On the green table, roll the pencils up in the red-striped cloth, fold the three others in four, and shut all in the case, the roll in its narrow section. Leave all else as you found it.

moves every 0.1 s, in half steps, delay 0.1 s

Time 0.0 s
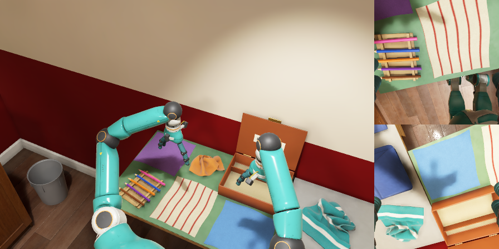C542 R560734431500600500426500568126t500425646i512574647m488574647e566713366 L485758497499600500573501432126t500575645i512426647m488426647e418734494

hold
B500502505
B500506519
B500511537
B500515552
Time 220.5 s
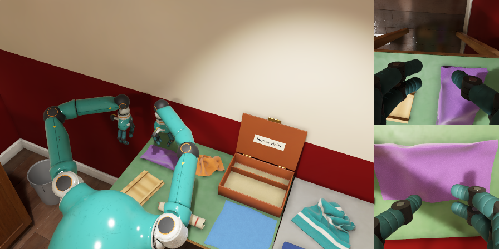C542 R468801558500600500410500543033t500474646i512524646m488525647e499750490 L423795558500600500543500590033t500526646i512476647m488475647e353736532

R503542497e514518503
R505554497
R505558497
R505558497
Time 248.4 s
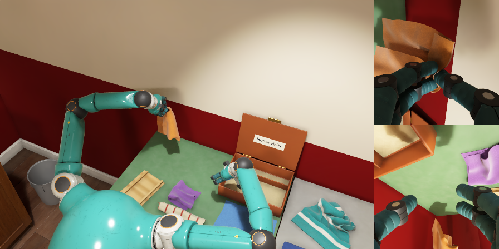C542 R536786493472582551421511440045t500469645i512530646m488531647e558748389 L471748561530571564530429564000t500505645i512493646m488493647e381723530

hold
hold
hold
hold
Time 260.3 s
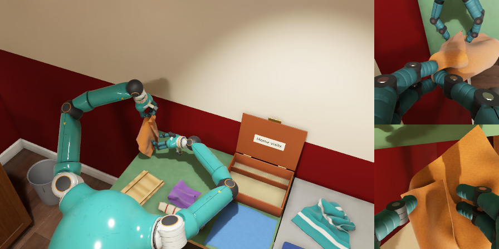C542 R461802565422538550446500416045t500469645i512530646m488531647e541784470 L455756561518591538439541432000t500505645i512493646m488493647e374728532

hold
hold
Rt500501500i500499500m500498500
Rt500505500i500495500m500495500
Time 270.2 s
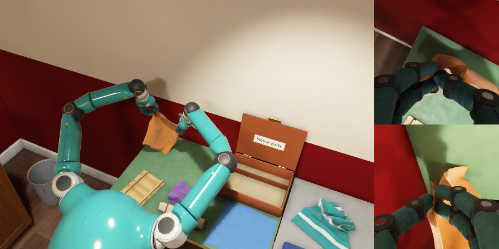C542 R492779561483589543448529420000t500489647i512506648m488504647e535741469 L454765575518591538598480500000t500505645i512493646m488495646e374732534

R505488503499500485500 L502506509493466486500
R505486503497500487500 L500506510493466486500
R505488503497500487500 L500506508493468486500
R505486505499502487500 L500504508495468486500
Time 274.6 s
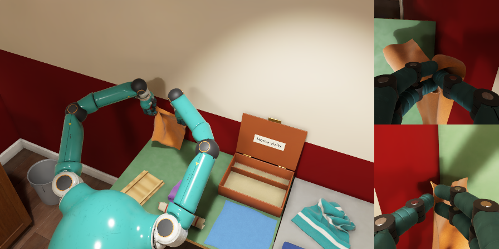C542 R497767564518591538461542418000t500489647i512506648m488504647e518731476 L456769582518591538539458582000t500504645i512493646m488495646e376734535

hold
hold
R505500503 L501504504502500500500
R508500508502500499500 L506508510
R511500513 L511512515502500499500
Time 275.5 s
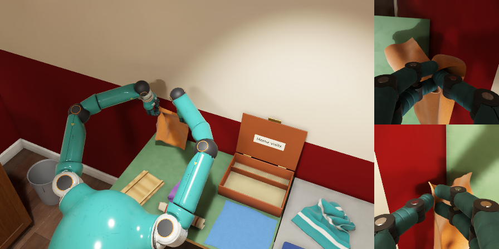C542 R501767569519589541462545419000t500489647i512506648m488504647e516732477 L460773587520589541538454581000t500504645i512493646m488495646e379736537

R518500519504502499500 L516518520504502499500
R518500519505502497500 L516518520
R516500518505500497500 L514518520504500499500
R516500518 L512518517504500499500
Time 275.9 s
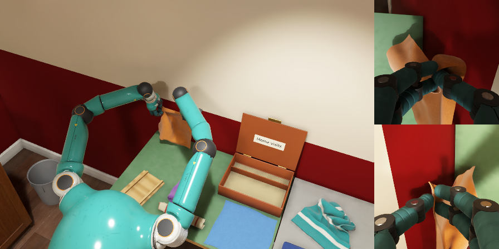C542 R504767573521588543463548421000t500489647i512506648m488504647e515733479 L464777591521588543538452579000t500504645i512493646m488495646e383738537

R515500516502500499500 L511516515504500499500
R512500511 L509512512
R509500506502500500500 L506508510502500500500
R505500503502500500500
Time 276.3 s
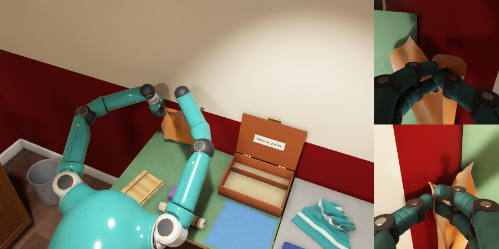C542 R506767576521587544463549421000t500489647i512506647m488504648e513734480 L466779593522587545537450578000t500504645i512493646m488495646e385740538

hold
L498502501
hold
hold
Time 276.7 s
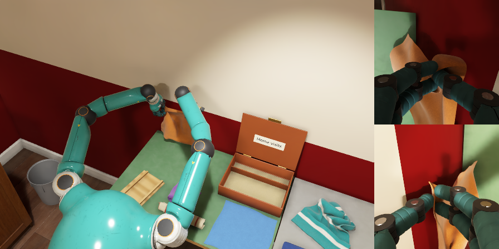C542 R506767576522587545463550421000t500489647i512506647m488504648e513734480 L466780593522587545537450578000t500504645i512493646m488495646e385740538

hold
hold
hold
hold
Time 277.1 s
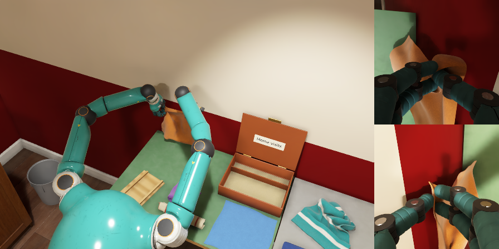C542 R506767576522587545463550421000t500489647i512506647m488504648e513734480 L466780593522587545537450578000t500504645i512493646m488495646e385740538

hold
hold
hold
hold
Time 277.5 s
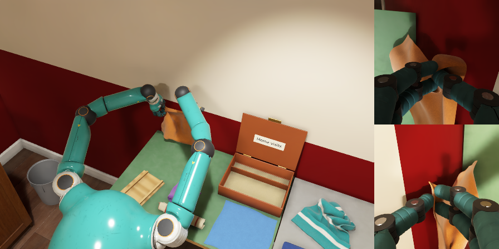C542 R506767576522587545463550421000t500489647i512506647m488504648e513734480 L466780593522587545537450578000t500504645i512493646m488495646e385740538

hold
L498500501503506505500
L496500501504514509500
L496500499505524514500
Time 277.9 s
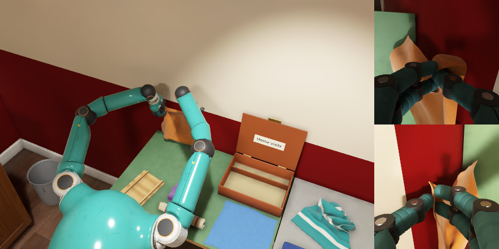C542 R506767576522587545463550421000t500489647i512506647m488504648e513734480 L466780593521587545542450576000t500504645i512493646m488495646e385740538

R500498498 L496500499507528516500
L498502500508532516500e497492497
R501500496 L499500498510534517500
L497500497510534519500
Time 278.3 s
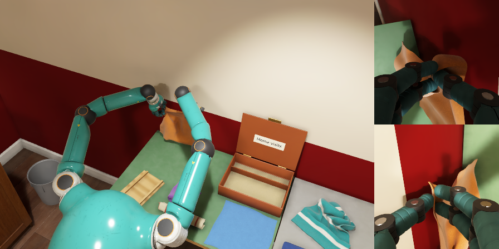C542 R506767575522587545463550422000t500489647i512506647m488504648e514734480 L466780593522586545563452561000t500504645i512494646m488495646e384739538

L499500498508532518500
R500498498 L499500498508532518500
L499500498508532518500
L499500498508532518500
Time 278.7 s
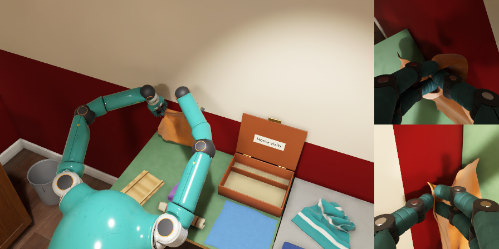C542 R506767575522587545463550422000t500489647i512506647m488504648e514734479 L466780592521587545582459540000t500504645i512494646m488494646e384739537

R500500498 L500500498508532516500
L500500498508532516500
L498500500508532516500
L498500500508532518500
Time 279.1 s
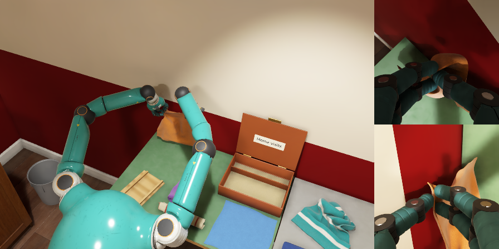C542 R506767575522587545463550422000t500489647i512506647m488504648e515734479 L466779592522586546593468516000t500505645i512494646m488494646e384739538

R499500498 L500500500508532518500
L500500498508532516500
L500500498508532516500
L500500500508532516500
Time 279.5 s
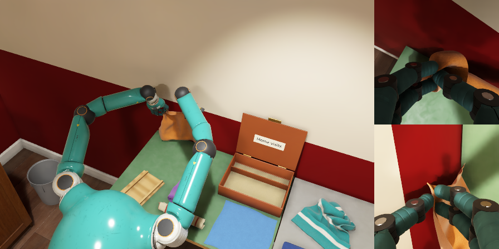C542 R506767575522587545463550422000t500489647i512506648m488504647e515734479 L465779592521586546598480491000t500504645i512494646m488494646e384739538

L500500500508532516500
L500500500506532518500
L498500500506532518500
L500500500508532516500
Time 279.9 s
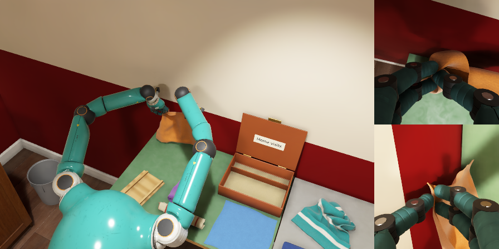C542 R506767575522587545463550422000t500489647i512506648m488504647e515734479 L465779592521587545594494467000t500504645i512494646m488494646e384739538

L500500500508532516500
L500500500508532516500
L500500500508532516500
L500500500508532516500
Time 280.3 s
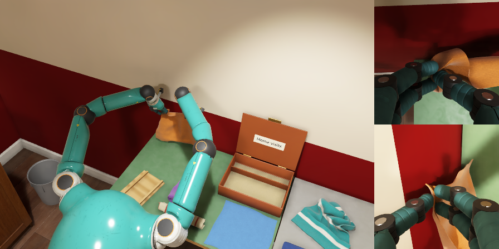C542 R506767575522587545463550422000t500489647i512506648m488504647e515734479 L465779592522587545583508445000t500504645i512494646m488494646e383739538

L500500500508532516500
L500500500508532516500e500494498
L502500500508532518500
L502500500508532518500
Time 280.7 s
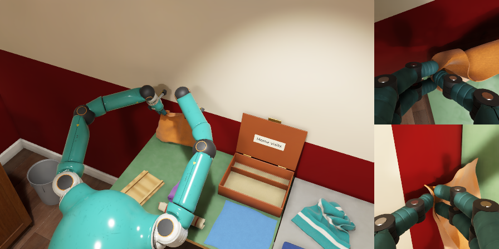C542 R506767575522587545463550422000t500489647i512506648m488504647e515734479 L465780592521587545565522427000t500504645i512494646m488494646e384739537

L500500500508532516500
R501500502 L500500502508532516500
L500498502508532516500
L501500502508532516500
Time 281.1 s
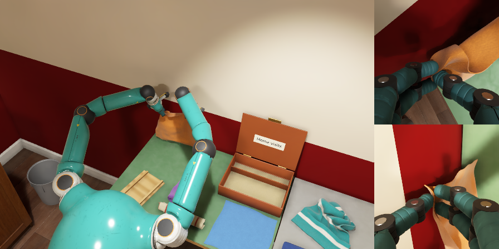C542 R506767575522587545463550422000t500489647i512506648m488504647e515734479 L466779592522586545542534416000t500504645i512494646m488494646e384739537

L501500502508532516500
R501500502 L501500502508532518500
L500500502508530518500
L500500500507532516500
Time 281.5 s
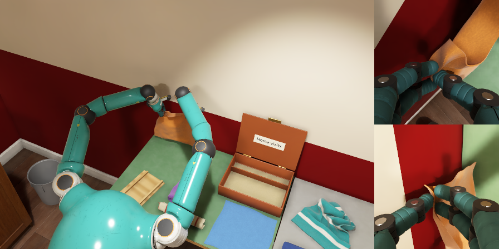C542 R506767575522587545463550422000t500489647i512506648m488504647e514734479 L466779593521587545516543411000t500504645i512494646m488494646e384739538

R500498502 L502500500507532516500
R501498502 L501500502508532516500
R501500502 L501502502508532516500
L499500504508530516500
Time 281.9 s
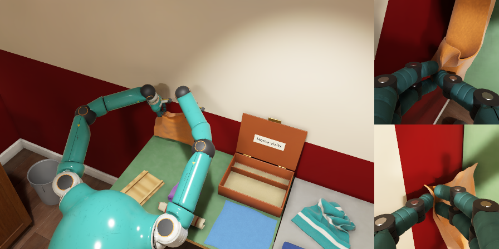C542 R507767576522587545463550422000t500489647i512506648m488504647e514734480 L466779593522587545489548413000t500504645i512494646m488494647e385739538

L500500502507526514500
L500500502506518510500
R500500502 L500500500503512507500
L500500500501506504500
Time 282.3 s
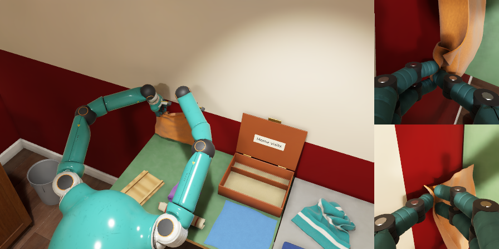C542 R506767576522587545463550422000t500489647i512506648m488504647e514734480 L466779593522587545472550418000t500504645i512494646m488494647e385739538

R500500500
hold
hold
hold
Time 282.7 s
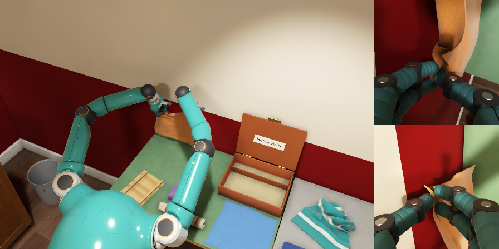C542 R506767576522587545463550422000t500489647i512506648m488504647e514735480 L466779593521587545471550418000t500504645i512494646m488494647e385739538

hold
hold
hold
hold
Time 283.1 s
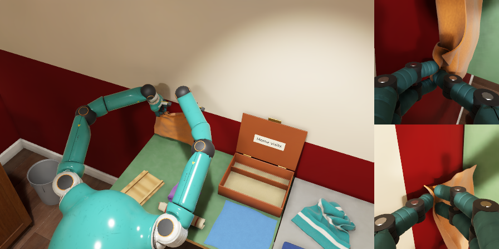C542 R506767576522587545463550422000t500489647i512506648m488504647e514735480 L466779593521587545471550418000t500504645i512494646m488494647e385739538

hold
hold
hold
hold
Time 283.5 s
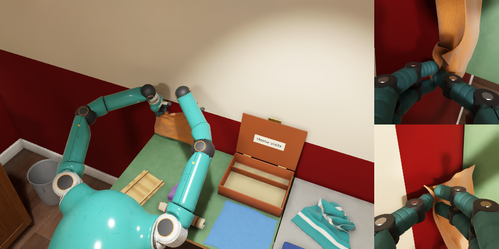C542 R506767576522587545463550422000t500489647i512506648m488504647e514735480 L466779593521587545471550418000t500504645i512494646m488494647e385739538

hold
R496510489 L496510491
R491520475 L491520477
R486530464e539492474 L484532465e467498502
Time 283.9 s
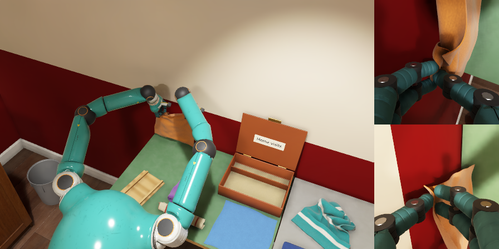C542 R506769573522587545463550422000t500489647i512506648m488504647e517734478 L465782591521587545471550418000t500504645i512494646m488494647e383740538

R481540457500500502500e541492475 L481540459e463500500
R478546454 L480544456498502501500
R478550454498500501500 L480550456
R478552456495500503500 L481550459498500501500
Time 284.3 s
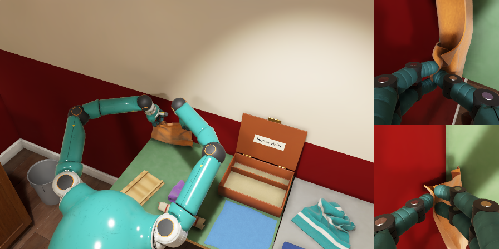C542 R501779564521587545463550422000t500489647i512506648m488504647e525734473 L461791581521587544470549418000t500504645i512494646m488494647e375741538

R480552456 L481550459498500501500
R480552456 L481550459496500501500
R480550456498500501500 L481548459
R478552456495500503500e514504491 L482546463496500501500
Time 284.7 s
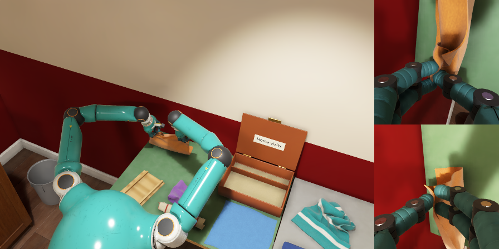C542 R497790554520588543462548421000t500489647i512506648m488504647e531736470 L457802572521588543470547417000t500504645i512494646m488494647e370744539

R480552456493500503500 L484542465495500503500
R480552456493500503500 L485540468495500503500
R480554456493500503500 L485542470493500503500
R479552458493500503500 L487540470493500503500
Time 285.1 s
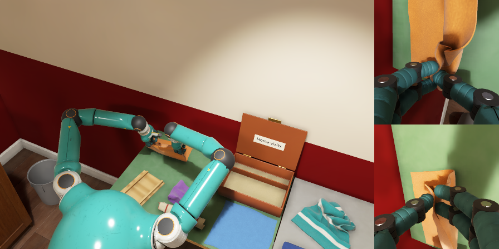C542 R492802545519590539461544419000t500489647i512506648m488504647e533738469 L453811565519590539470544415000t500504645i512494646m488494647e367746540

R481552459493500503500 L487538470495500503500e496506501
R481554457493500504500e506512499 L486536472493500504500e498504501
R481554459493500504500 L488534474493500504500e498506501
R482548463493500504500 L489530477493500504500
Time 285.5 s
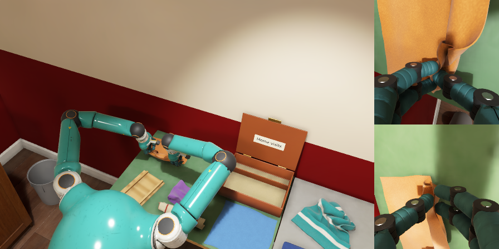C542 R488814536517592535460539417000t500489647i512506648m488504647e534741470 L450819559517592535469539413000t500504645i512494646m488494647e367748540

R485544468491500504500 L491526479493500504500
R489532477 L493518484493500503500
R492524484495498503500 L495512488
L497506495
